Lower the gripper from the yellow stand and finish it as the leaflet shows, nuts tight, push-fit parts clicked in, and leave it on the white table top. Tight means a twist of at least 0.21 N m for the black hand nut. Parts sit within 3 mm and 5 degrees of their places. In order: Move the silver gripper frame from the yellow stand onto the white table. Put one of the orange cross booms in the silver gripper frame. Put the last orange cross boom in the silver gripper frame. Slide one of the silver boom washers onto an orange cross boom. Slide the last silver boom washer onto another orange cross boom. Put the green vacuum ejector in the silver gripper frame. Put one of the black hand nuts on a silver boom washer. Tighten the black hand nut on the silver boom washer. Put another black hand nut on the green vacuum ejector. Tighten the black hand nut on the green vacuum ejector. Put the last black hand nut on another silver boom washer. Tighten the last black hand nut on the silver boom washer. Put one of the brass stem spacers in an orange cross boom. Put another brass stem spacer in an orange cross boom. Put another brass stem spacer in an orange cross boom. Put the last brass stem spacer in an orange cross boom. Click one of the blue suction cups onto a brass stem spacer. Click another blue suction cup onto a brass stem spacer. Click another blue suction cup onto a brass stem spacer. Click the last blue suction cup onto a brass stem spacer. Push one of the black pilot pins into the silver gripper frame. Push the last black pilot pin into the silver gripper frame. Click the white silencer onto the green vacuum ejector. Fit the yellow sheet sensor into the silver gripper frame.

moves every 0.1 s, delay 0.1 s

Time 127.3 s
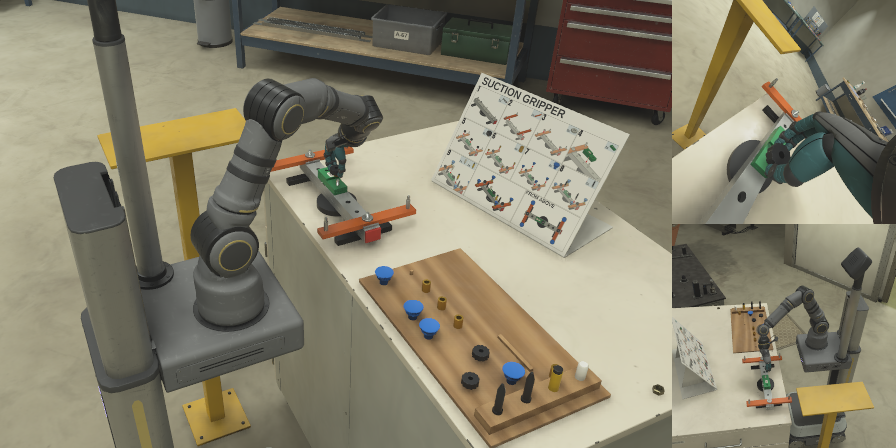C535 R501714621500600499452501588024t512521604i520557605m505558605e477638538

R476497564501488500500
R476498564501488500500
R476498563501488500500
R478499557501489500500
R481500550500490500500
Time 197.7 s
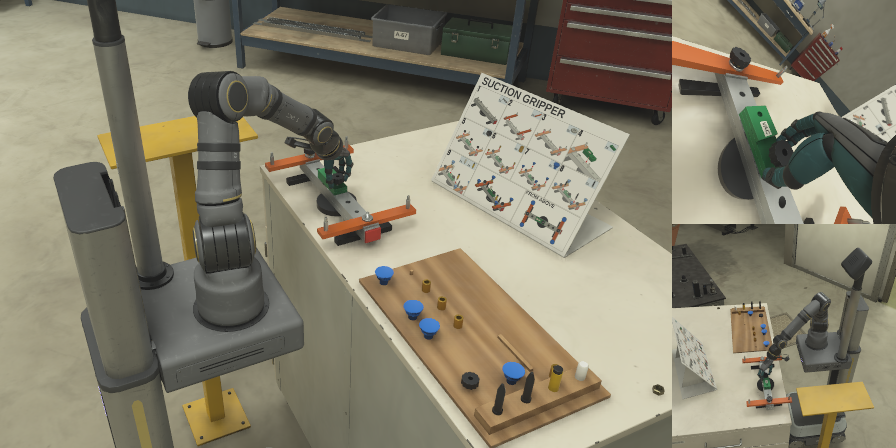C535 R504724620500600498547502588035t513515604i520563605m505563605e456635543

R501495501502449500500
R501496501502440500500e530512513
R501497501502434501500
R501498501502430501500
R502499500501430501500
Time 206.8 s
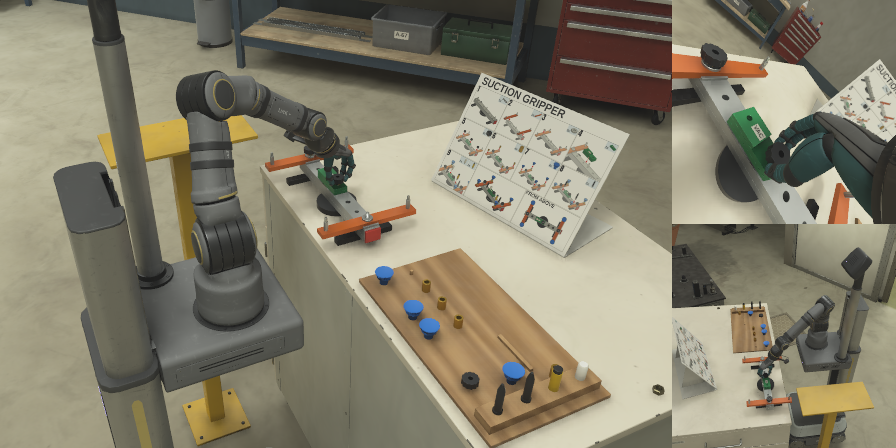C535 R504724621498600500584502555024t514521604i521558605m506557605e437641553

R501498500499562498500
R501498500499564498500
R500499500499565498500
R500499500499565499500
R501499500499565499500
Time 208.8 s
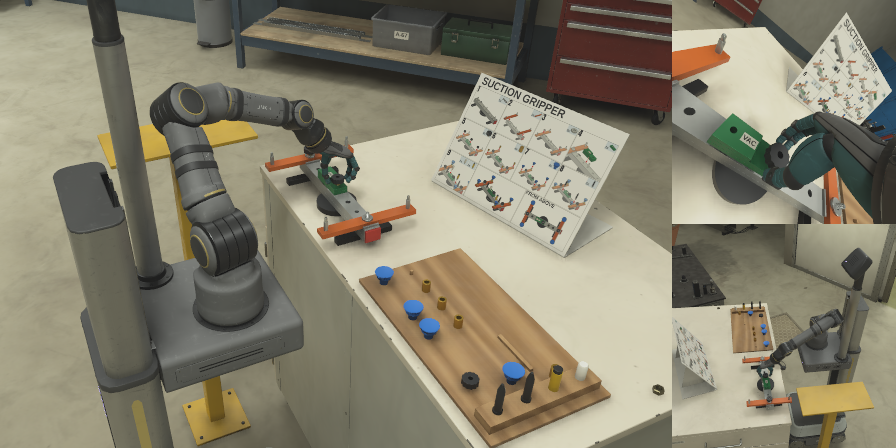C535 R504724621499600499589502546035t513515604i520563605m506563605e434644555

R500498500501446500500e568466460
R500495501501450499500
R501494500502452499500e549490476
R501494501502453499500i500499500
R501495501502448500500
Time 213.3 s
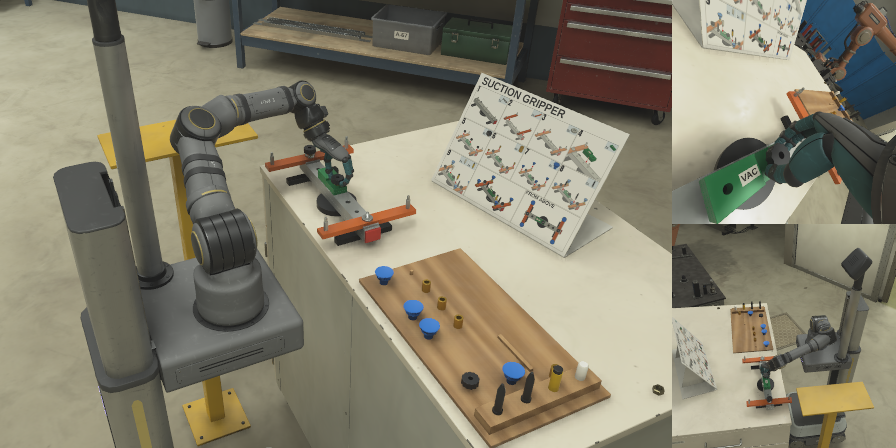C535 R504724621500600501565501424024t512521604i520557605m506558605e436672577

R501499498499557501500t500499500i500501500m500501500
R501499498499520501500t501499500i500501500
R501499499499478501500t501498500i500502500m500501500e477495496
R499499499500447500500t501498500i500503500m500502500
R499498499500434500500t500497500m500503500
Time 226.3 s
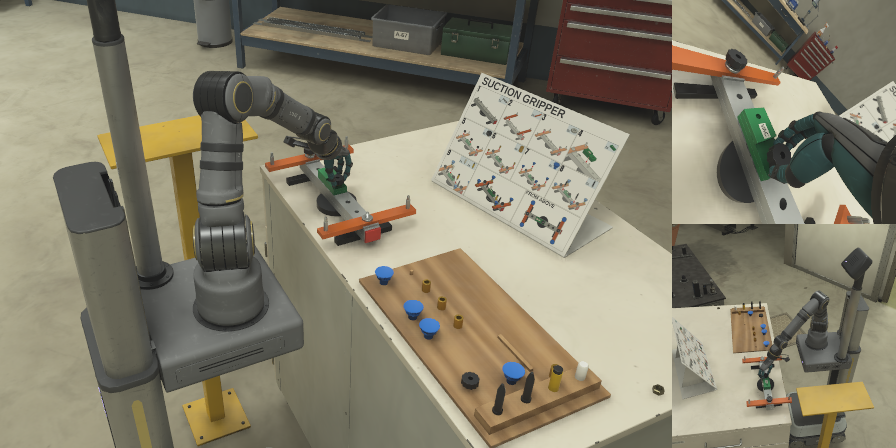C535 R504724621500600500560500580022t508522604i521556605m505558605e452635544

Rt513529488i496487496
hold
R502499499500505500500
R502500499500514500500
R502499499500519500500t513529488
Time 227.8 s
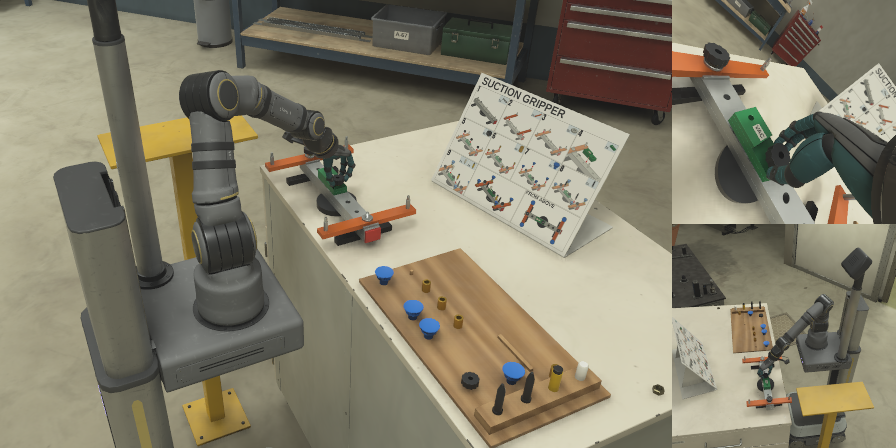C535 R504724621500600500573500568028t509519604i521559605m505560606e445637548

Rt500498500i500502500m500503500
Rt502494500i499506500m500505500
Rt503495500i499505500m500503500
Rt503497500i499502500
Rt502500500
R501494499i500499500
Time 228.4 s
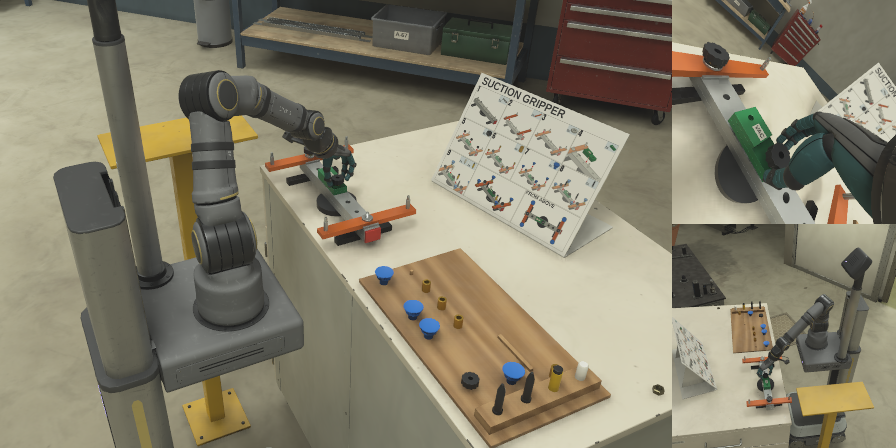C535 R504724621500600500574500568037t512514604i520564605m505564606e445637548

R503482497
R509476488t500498500i500502500m500502500
R522480472
R534489457
R542495448
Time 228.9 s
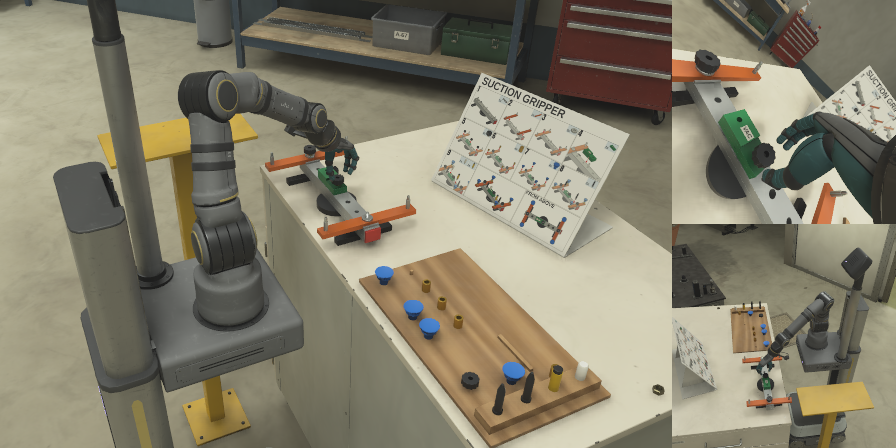C535 R508717616500600500573500568040t512513604i520565605m505566606e449633540

R544498445
R544499445
R543500444500499500500
R542500443
R540500442
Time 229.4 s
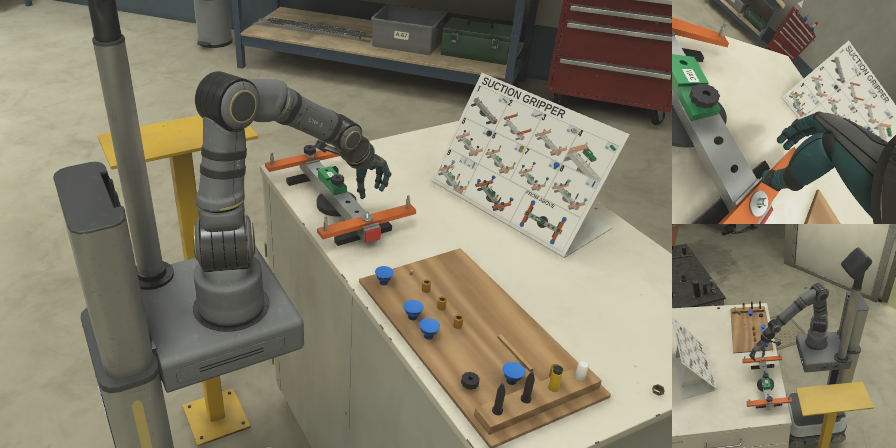C535 R527717592500600500573500568040t512513604i520565605m505566606e458630529

R538499441
R535500439
R532500438
R530500436
R527500435
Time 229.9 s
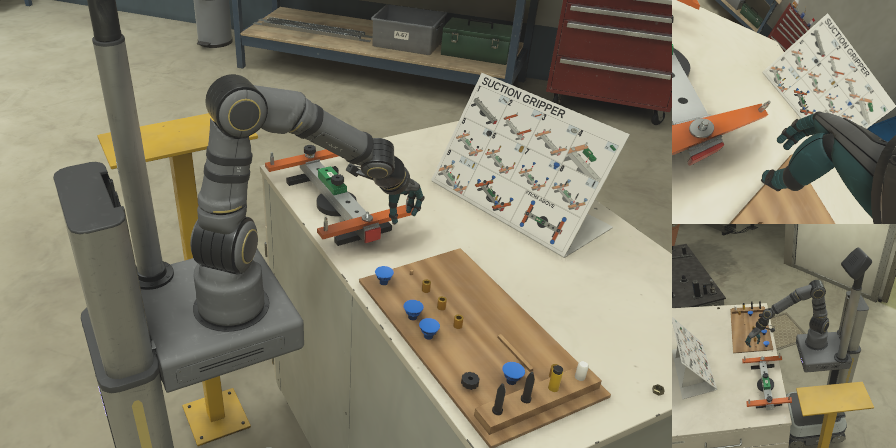C535 R542717567500600501573500568040t512513604i520565605m505566606e461630525

R523500434499499500500
R519500433e514504505
R517500432
R515500431
R513500431
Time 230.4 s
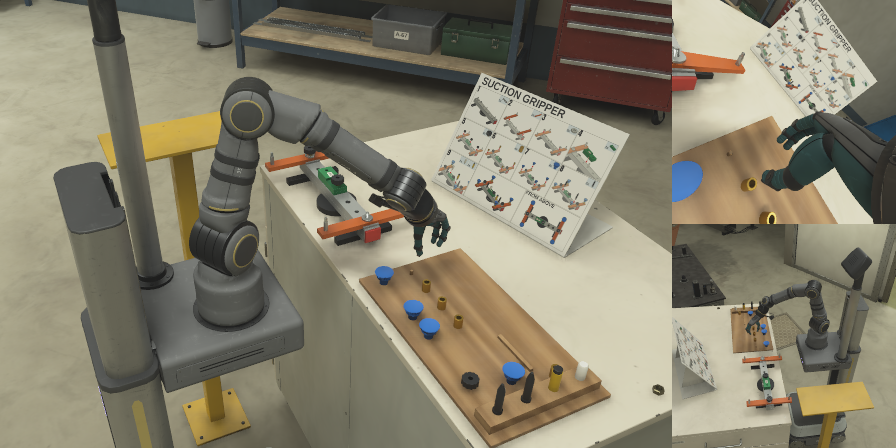C535 R551717538500600500572500569040t512513604i520565605m505566606e468632527

R512500431
R511500431500499500500
R511500431
R511501431e540519491
R512501431e540522486
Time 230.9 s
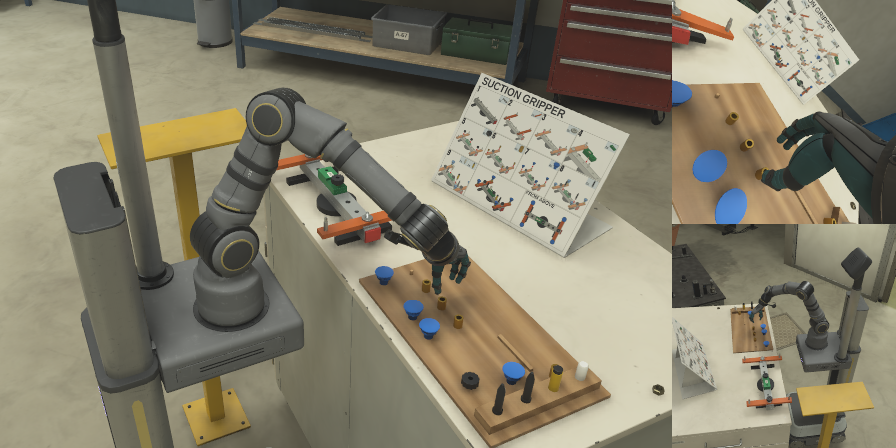C535 R556717508500600500572500570040t512513604i520565605m505566606e482638525

R512505432e540526479
R511513434e538529472
R509523440e535531469
R508531450e530531470
R506532463e523527475
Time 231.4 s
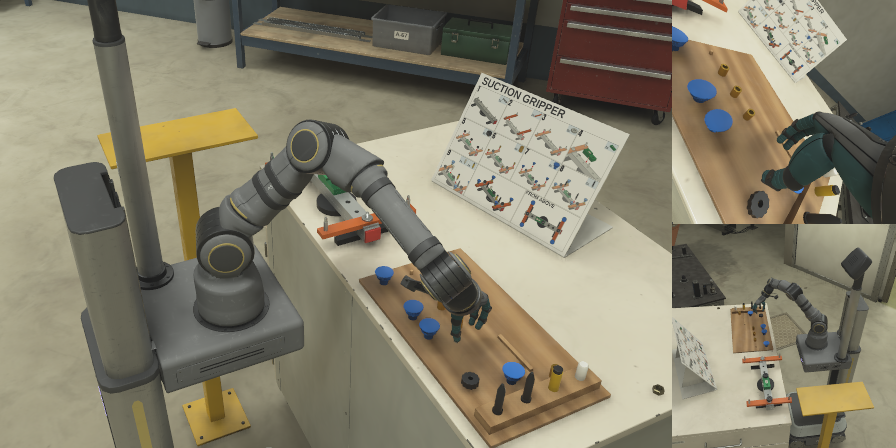C535 R561722480499600500572500570040t512513604i520565605m505566606e499650514

R504529477
R502522489
R501513496
hold
hold
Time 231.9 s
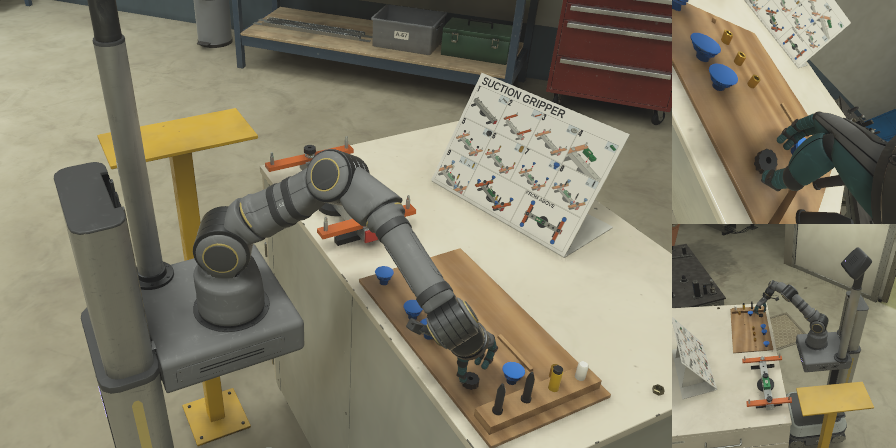C535 R562732472499600500572500570040t512513604i520565605m505566606e503656509

hold
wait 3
R500499501500499500500
hold
hold
hold
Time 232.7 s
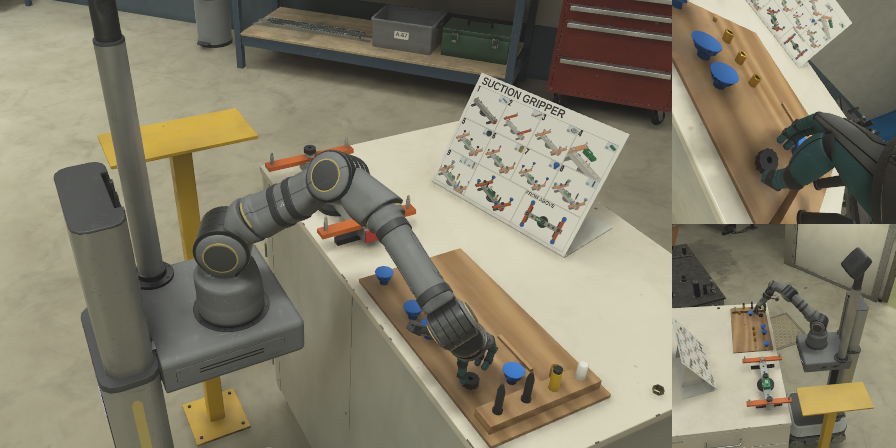C535 R562732472500600500571500570040t512513604i520565605m505566606e503656509

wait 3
R500506500
R499512500
R499516500
R500515500
R500511500
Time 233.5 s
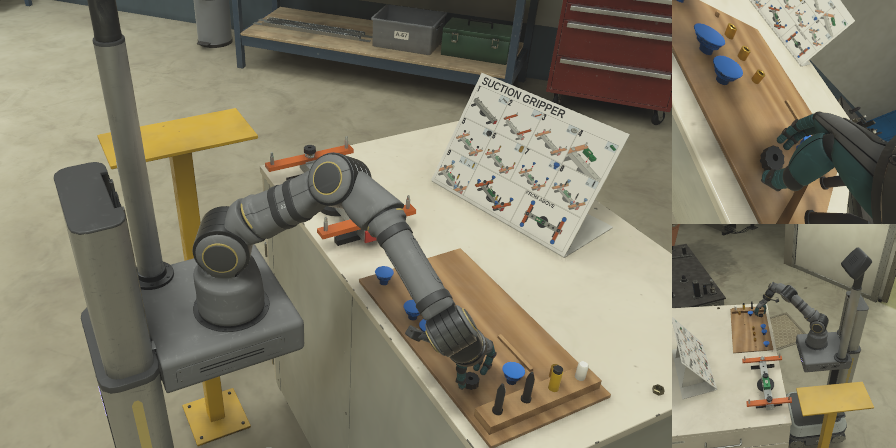C535 R562736472500600500571500570040t512513604i520565605m505566606e504658509

hold
hold
Rt500503500i500497500m500496500
Rt500505500i500495500m500494500
Rt500505500i500495500m500494500
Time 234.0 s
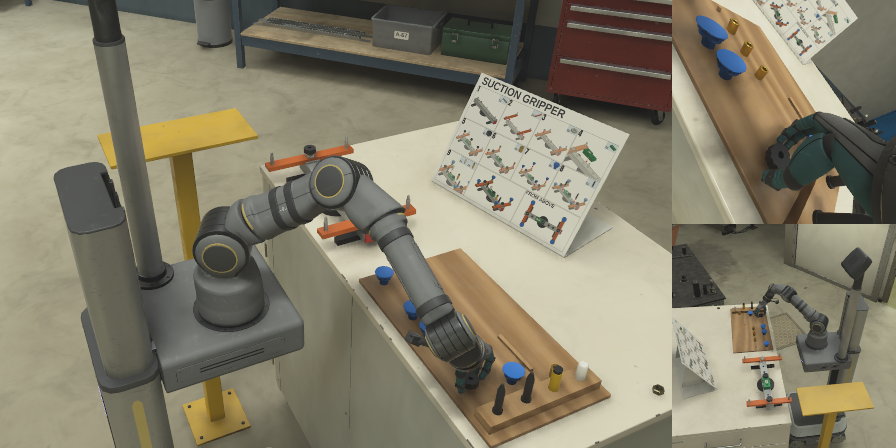C535 R562738472500600500571500570035t512515604i520563605m505563606e505658509

Rt500505500i500495500m500494500
Rt500504500i500495500m500494500
Rt500504500i500495500m500494499
Rt500501500i500499500m500498499
Rt501507498i500498499m500497498
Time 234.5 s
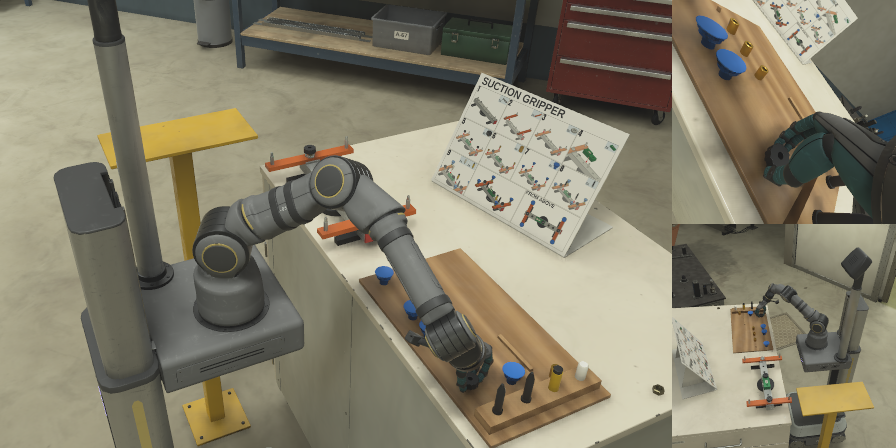C535 R562738472500600500571500570027t512518605i520557606m505557606e504658509

Rt501514497i499495499m500494498
Rt502518495i499493498m500492497
Rt501516496
Rt501516496i499491498m500491497
hold
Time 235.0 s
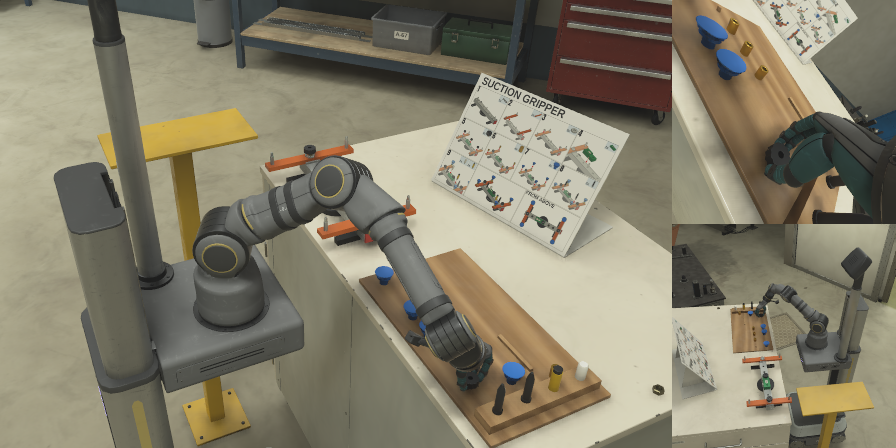C535 R562738472500600500571500570024t513520604i520557605m505557605e504658509

hold
R500488502
R498475505
R494461517
R490455530e476468526
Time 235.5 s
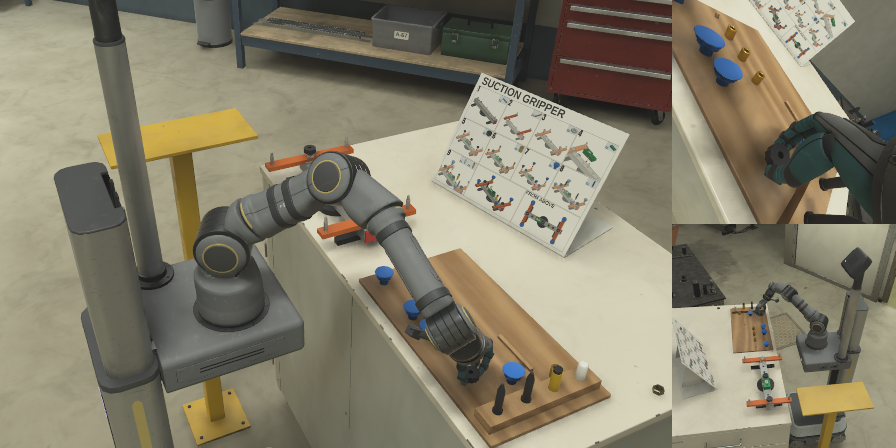C535 R562731474500600500571500570024t513520604i520557605m506557605e502654511

R485456542e468464531
R482464550e461464531
R480476557e455466527
R479486561e452470522
R478493563500499500500
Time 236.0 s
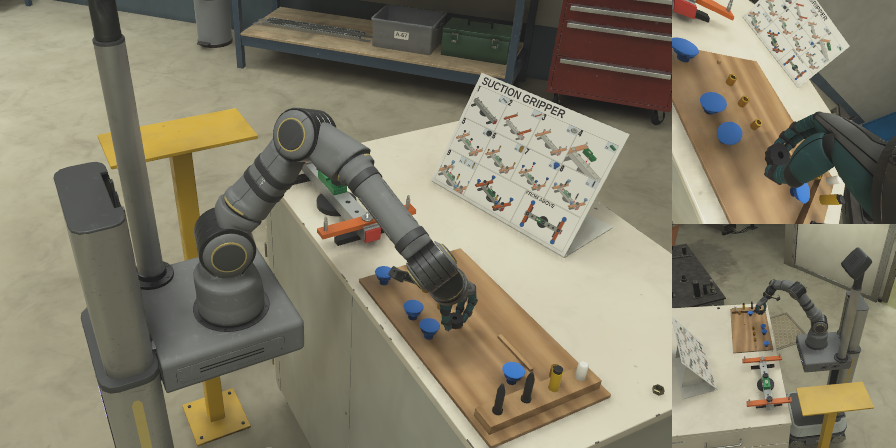C535 R554717495500600500571500570024t513520604i520557605m506557605e485639523

R477496563
R477497563
R477497564501499501500
R478497564
R478497563
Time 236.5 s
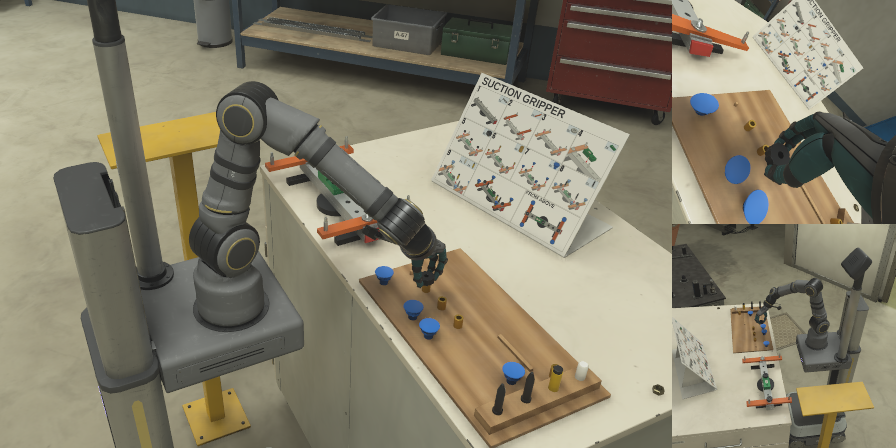C535 R544716522500600500571500571024t513520604i520557605m506557605e462630518

R478497563
R478497563500499500500
R478496563
R478496563
R478496563501499500500
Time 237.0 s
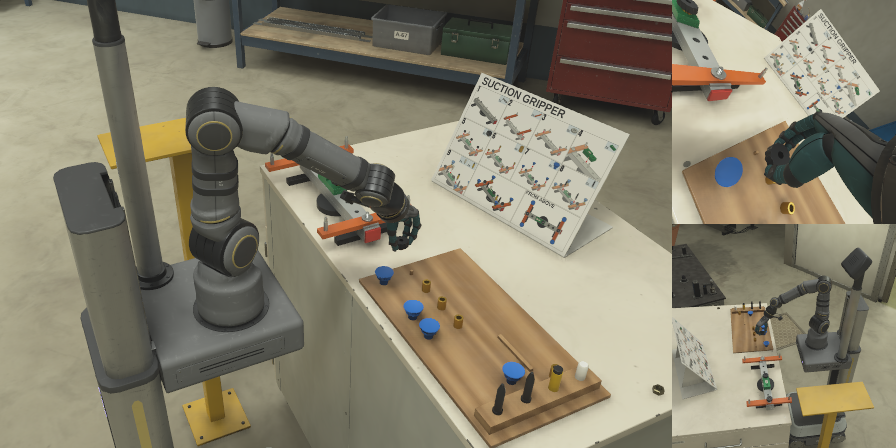C535 R534715550500600499570501571024t513520604i520557605m506557605e452630510

R478497563
R478497563
R478497562
R480498557
R482499550
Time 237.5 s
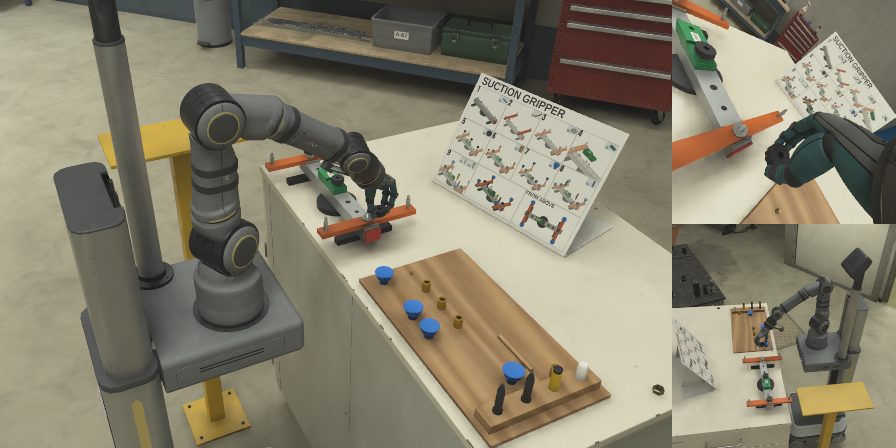C535 R524713576500600499569500572024t513520604i520557605m506557605e452629516

R487505535
R492510521
R497510509
hold
hold
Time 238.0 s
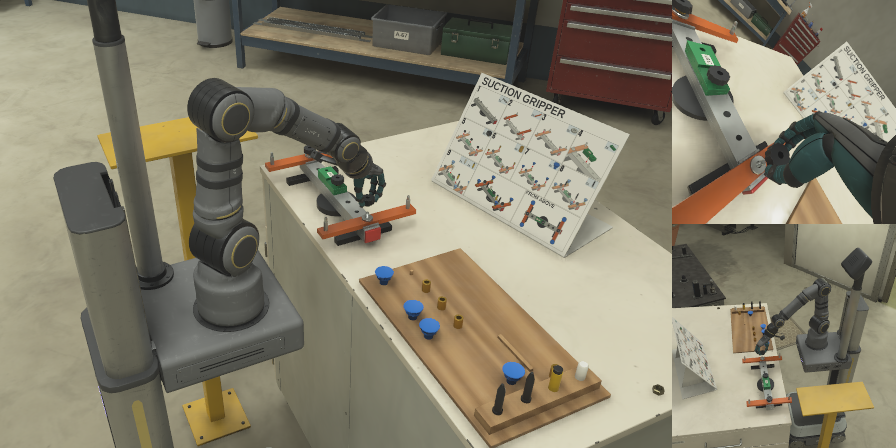C535 R521716586500600500569500572024t513520604i520557605m506557605e455629520

hold
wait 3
R501500499
hold
hold
hold
